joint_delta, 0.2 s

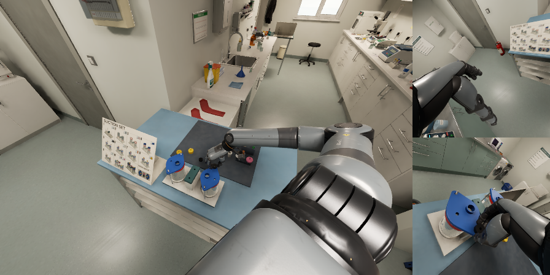R joints 0 79 -30 107 101 -38 -54, 440 -362 169, 0 -1 -100, 54 84 -1, 21, tips 16 27 124, 25 65 126, 6 63 126, -13 40 67. L joints -24 71 65 127 90 -97 16, 372 482 600, 0 0 -100, -100 0 0, 96, tips 17 13 122, 29 -106 123, 6 -107 125, -18 -107 121. Torso joints 928. Base. Head -38 45. Camera 115 -50 826, 56 -44 -71, -62 -79 0

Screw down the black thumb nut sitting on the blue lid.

R458530476556324624781485t501507498i500495498m500497498r500500499 L500501500501500500502500 B500500500 E500500
